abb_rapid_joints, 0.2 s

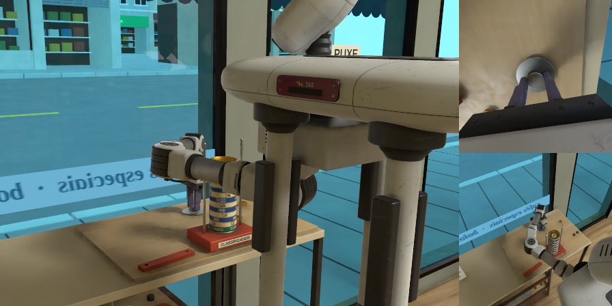R joints -26 93 95 74 86 86 42, 843 -117 39, -1 0 -100, 100 -1 -1, 33. Torso joints 689. Base. Camera -547 744 583, 79 -58 -21, -59 -81 1
MoveAbsJ [-26.1,92.8,94.9,74.5,85.8,86.3,42.3], vmax, fine, tool0;
g_MoveTo 32.9;
Set_torso [689.3];
Set_base [0.0,0.0,0.0];

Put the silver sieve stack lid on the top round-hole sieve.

MoveAbsJ [-26.1,92.9,94.8,74.5,85.8,86.4,42.3], vmax, fine, tool0;
g_MoveTo 0.2;
